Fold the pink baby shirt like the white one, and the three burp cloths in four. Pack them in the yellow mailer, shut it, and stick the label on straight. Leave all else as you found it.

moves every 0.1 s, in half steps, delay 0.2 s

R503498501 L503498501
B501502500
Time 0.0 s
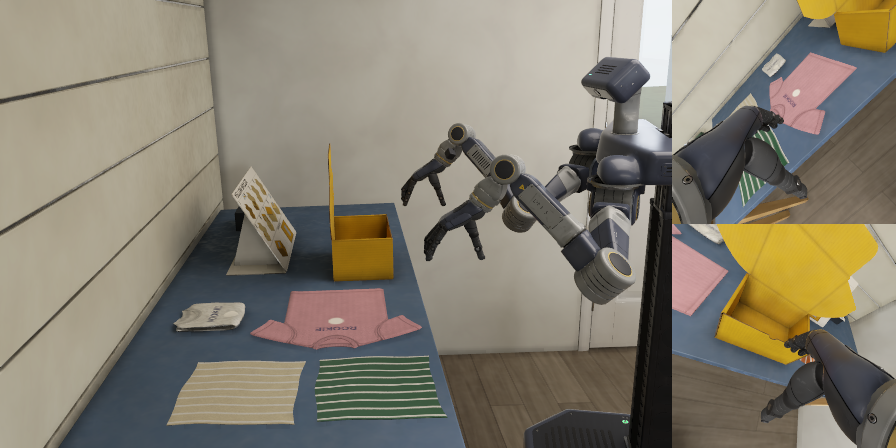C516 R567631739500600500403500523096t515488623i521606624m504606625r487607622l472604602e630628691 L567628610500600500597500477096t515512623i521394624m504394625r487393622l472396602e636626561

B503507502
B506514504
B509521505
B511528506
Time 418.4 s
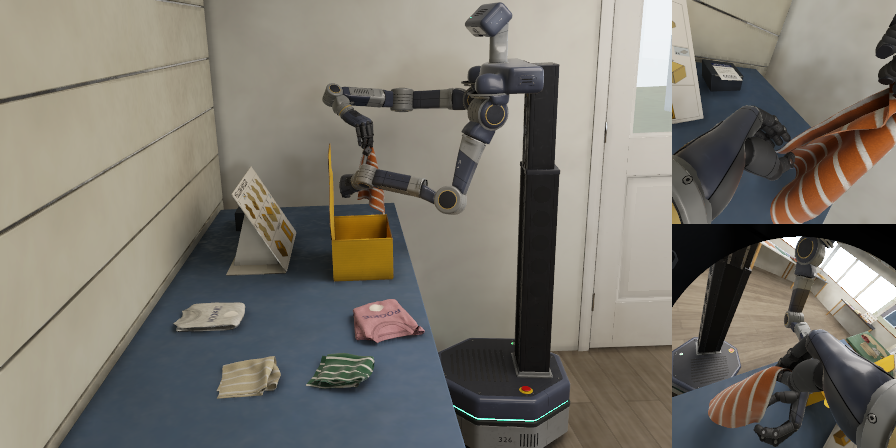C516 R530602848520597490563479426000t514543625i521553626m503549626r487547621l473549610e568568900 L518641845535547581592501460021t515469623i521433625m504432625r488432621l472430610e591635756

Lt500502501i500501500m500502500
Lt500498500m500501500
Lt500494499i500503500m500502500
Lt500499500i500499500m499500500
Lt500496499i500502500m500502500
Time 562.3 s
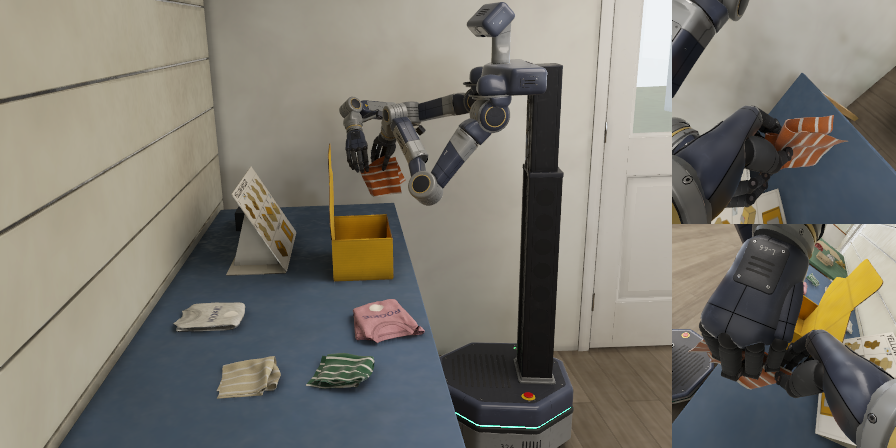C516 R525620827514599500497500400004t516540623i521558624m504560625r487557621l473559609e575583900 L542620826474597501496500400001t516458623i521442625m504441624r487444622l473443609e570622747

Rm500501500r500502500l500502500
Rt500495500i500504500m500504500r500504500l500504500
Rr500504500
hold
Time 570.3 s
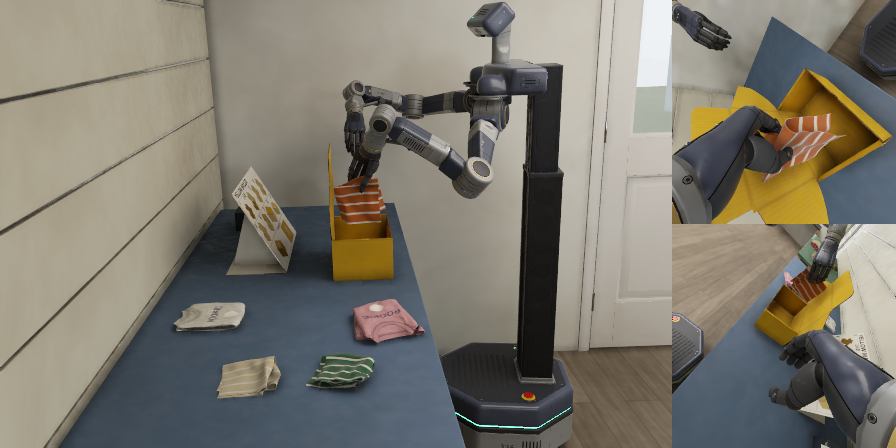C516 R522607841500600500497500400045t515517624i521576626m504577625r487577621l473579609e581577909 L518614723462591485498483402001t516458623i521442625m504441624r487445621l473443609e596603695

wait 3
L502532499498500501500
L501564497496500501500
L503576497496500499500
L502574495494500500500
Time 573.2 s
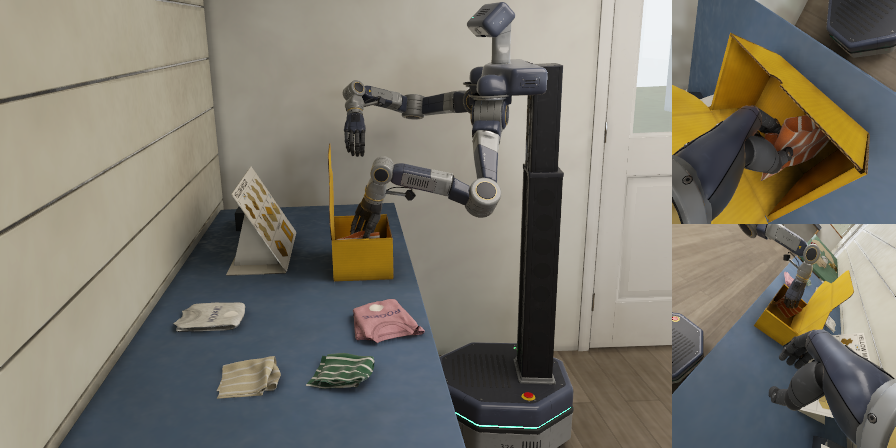C516 R522607841500600500497500400045t515517624i521576626m504577625r487577621l473579609e581577909 L519656724463585463497459409001t516458623i521442625m504441624r487445621l473443609e605620705

L503524546489504498500
L503528539489504498500
L504530535488504496500
L505530532489504498500
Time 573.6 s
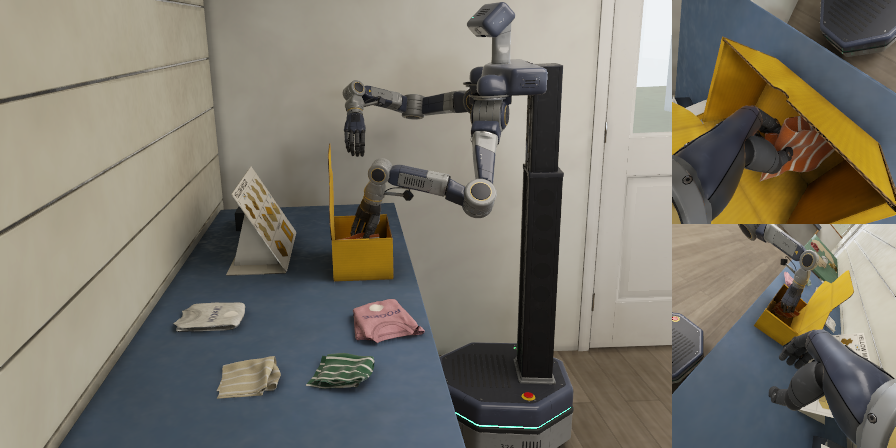C516 R522607841500600500497500400045t515517624i521576626m504577625r487577621l473579609e581577909 L519661733463583457493452413001t516458623i521442625m504441624r487445621l473443609e602621707

L505528526490504497500
L505524520493502498500
L503524516493502498500
L503524516493502498500
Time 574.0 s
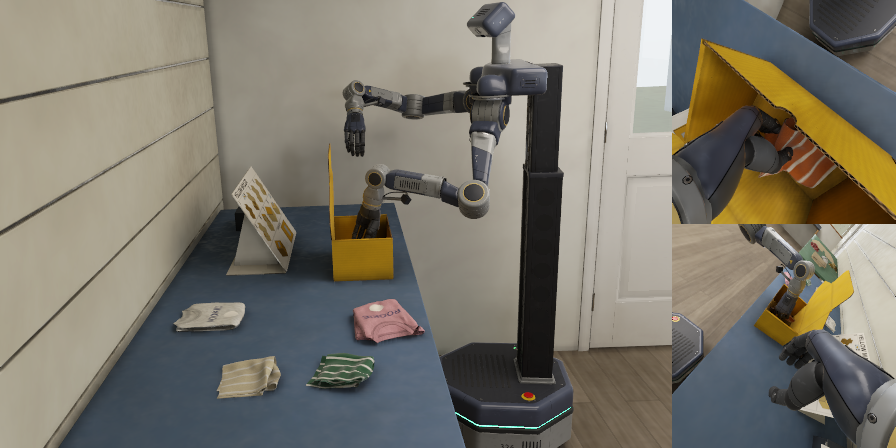C516 R522607841500600500497500400045t515517624i521576626m504577625r487577621l473579609e581577909 L519667738464580452490446417001t516458623i521442625m504441624r487445621l473443609e600622709

L502522518495504498500
L503520516495502498500
L503512509
hold
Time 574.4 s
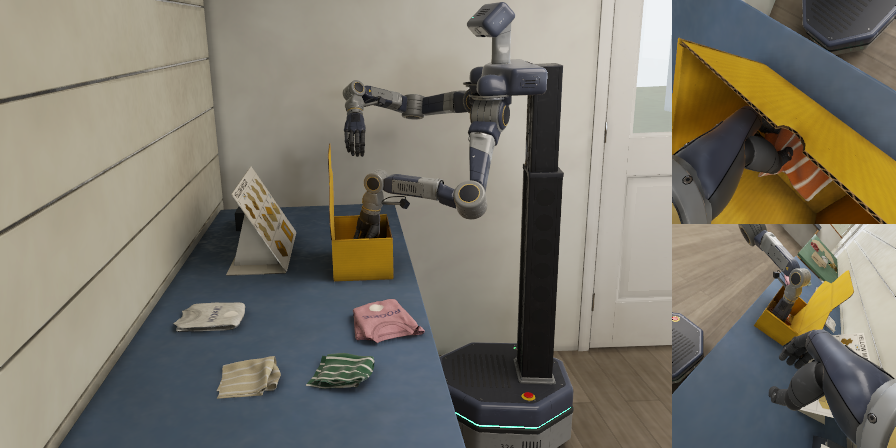C516 R522607841500600500497500400045t515517624i521576626m504577625r487577621l473579609e581577909 L519673741465578449487442420001t516458623i521442625m504441624r487445621l473443609e597623712

hold
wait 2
L502500499
hold
hold
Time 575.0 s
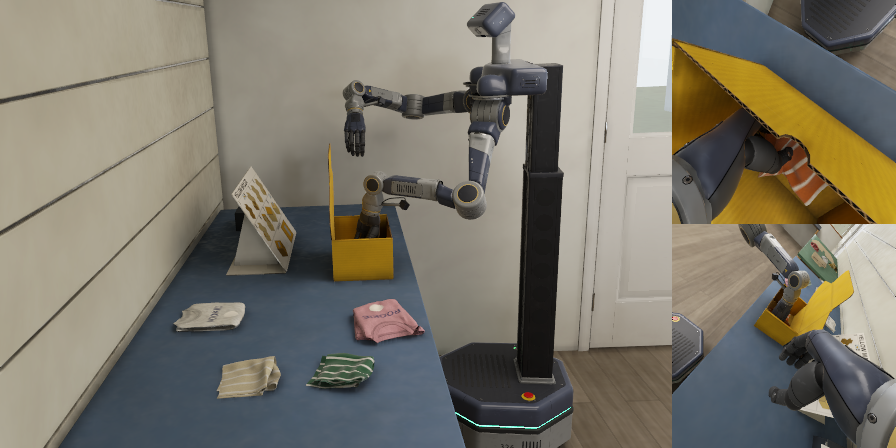C516 R522607841500600500497500400045t515517624i521576626m504577625r487577621l473579609e581577909 L520673742465578449487442420001t516458623i521442625m504441624r487445621l473443609e597624712

hold
L501498497
L501496497502500499500m500501500
L501496497504500499500t500497499i500504499r500499500l499498500
L501496497506500498500t499506501i500499500m500497501r500494500l499494500
Lt499512502i500495501m500495501r500491500l500492500
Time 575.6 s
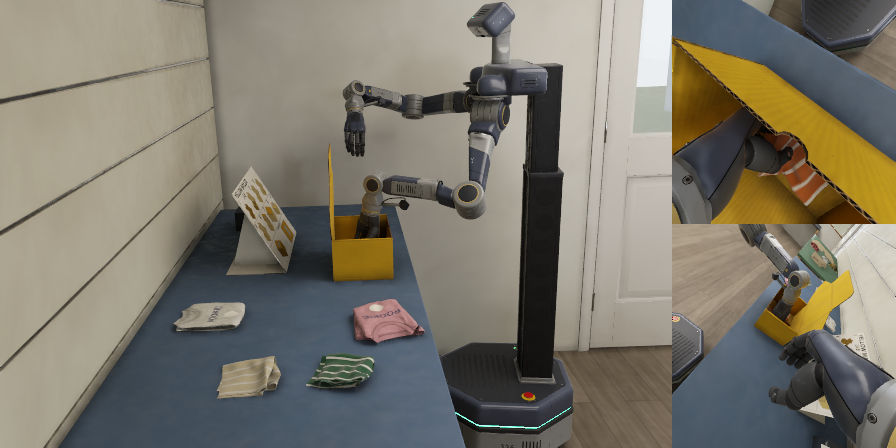C516 R522607841500600500497500400045t515517624i521576626m504577625r487577621l473579609e581577909 L519673741465579450487443419002t516458623i521442625m504441624r487445621l473443609e598623712

L502496499504500501500m500496501r500493500l500493500
L502494499506500500500t500511501i500492500m500494500r500492500l500492500
L502494499506500498500
L503496508513498495500t500504500
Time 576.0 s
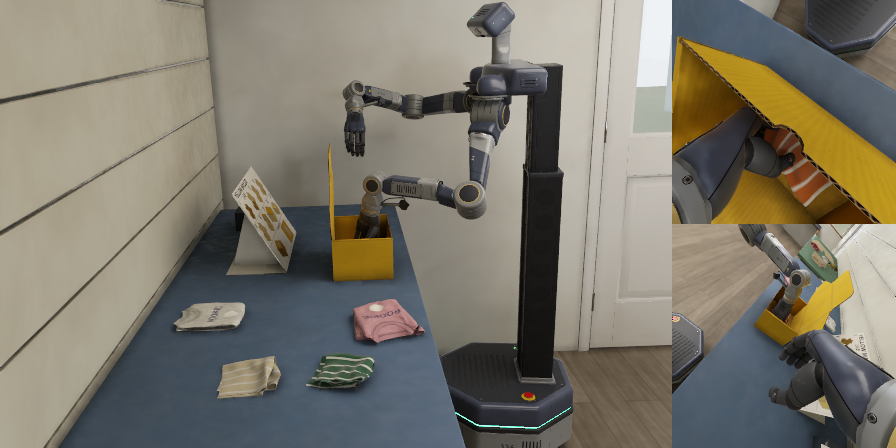C516 R522607841500600500497500400045t515517624i521576626m504577625r487577621l473579609e581577909 L519673741466582453487446417019t515470624i521436626m504436625r487435621l472434609e598623711

L502494518523496494500
L501494523525494493500
L501494523525492493500
L501494521525492492500
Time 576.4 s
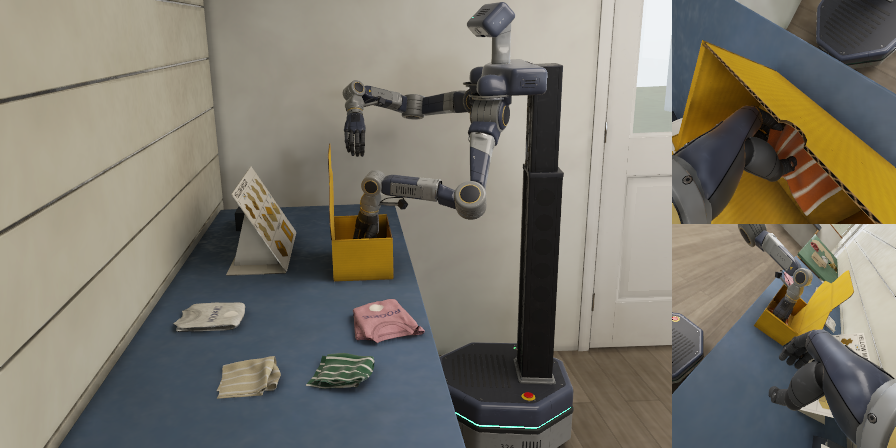C516 R522607841500600500497500400045t515517624i521576626m504577625r487577621l473579609e581577909 L520672744471589464487459410026t515474624i521433625m504433625r487432621l472430609e598624712

L503494520524494490500
L500494519522494490500
L500490519521494493500
L501476510513494494500
